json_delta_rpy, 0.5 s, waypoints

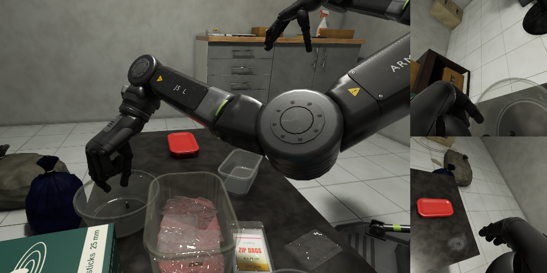R 465 -51 848, 0 0 -100, 100 0 0, 96, tips 15 -12 123, 21 106 124, 4 106 125, -13 107 122, -28 104 102. L 634 455 600, -17 6 -98, -34 -94 0, 8, tips 15 -30 125, 15 -63 125, 6 -44 74, -10 -40 66, -21 -39 60. Camera 272 701 875, 49 -78 -39, -84 -54 2

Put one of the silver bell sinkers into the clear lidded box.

{"right": {"position": {"x": 0.1, "y": 0.1, "z": 0.0}, "rotation": {"roll": 0.1, "pitch": 0.0, "yaw": 0.0}}, "left": {"position": {"x": -1.2, "y": -0.4, "z": -76.4}, "thumb": {"thumb_x": -0.1, "thumb_y": -0.5, "thumb_z": -0.2}, "index": {"index_x": -0.5, "index_y": -0.5, "index_z": 0.0}, "middle": {"middle_x": -0.1, "middle_y": 0.2, "middle_z": -0.8}, "ring": {"ring_x": 0.4, "ring_y": -0.1, "ring_z": 0.1}, "little": {"little_x": 0.4, "little_y": 0.0, "little_z": 0.6}}}
